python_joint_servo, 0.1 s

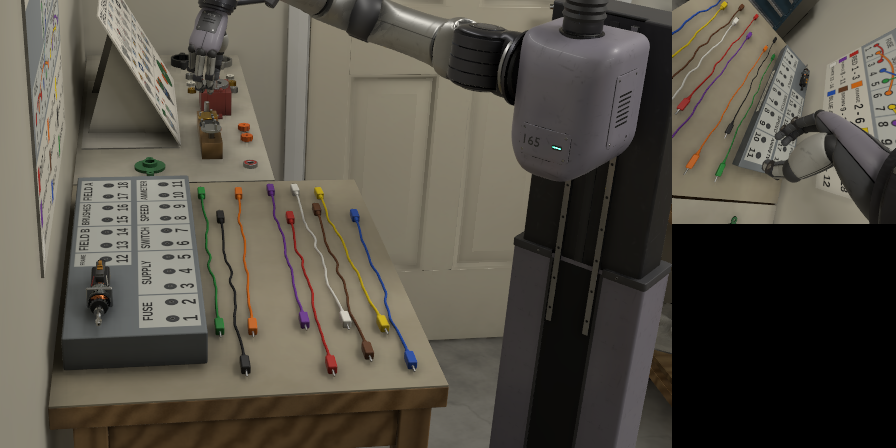R joints 97 106 108 90 101 91 139, 324 -523 1115, -13 -18 -98, 89 41 -19, 31, tips 13 17 105, 20 60 106, 5 62 105, -9 34 56. Torso joints 814. Base. Camera 1588 753 1700, -71 -56 -42, -64 77 5
arm.servo_j([1.688, 1.847, 1.880, 1.564, 1.760, 1.586, 2.418])
arm.gripper.move(0.031)
arm.move_thumb(0.013, 0.017, 0.105)
arm.move_index(0.020, 0.060, 0.106)
arm.move_middle(0.005, 0.062, 0.105)
arm.move_ring(-0.009, 0.034, 0.056)
torso.move(0.814)
base.move(0.000, 0.000, 0.000)

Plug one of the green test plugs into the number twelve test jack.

arm.servo_j([1.677, 1.807, 1.788, 1.463, 1.861, 1.626, 2.065])
arm.gripper.move(0.025)
arm.move_thumb(0.013, 0.020, 0.105)
arm.move_index(0.020, 0.057, 0.106)
arm.move_middle(0.005, 0.058, 0.105)
arm.move_ring(-0.009, 0.033, 0.056)
